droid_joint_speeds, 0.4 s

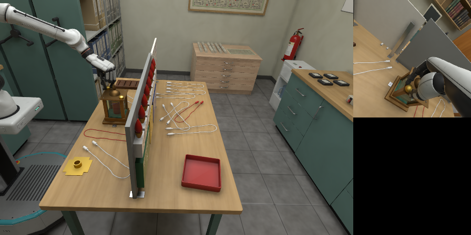R joints -15 5 109 -36 38 23, 644 115 194, 1 -9 -100, 100 -2 1, 0, tips 5 51 178, 37 80 179, 9 63 100, -14 58 89, -31 57 79. Torso joints 471. Base. Camera 993 -990 753, 5 82 -57, 100 -2 6

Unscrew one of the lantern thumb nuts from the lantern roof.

[0.00, 0.00, 0.00, 0.00, 0.00, 0.00, 0.95, -0.003, -0.035, 0.002, -0.001, 0.032, 0.004, 0.000, 0.000, 0.000, 0.000, 0.000, 0.000, 0.000, 0.000, 0.000, 0.000, 0.000, 0.000, 0.000]
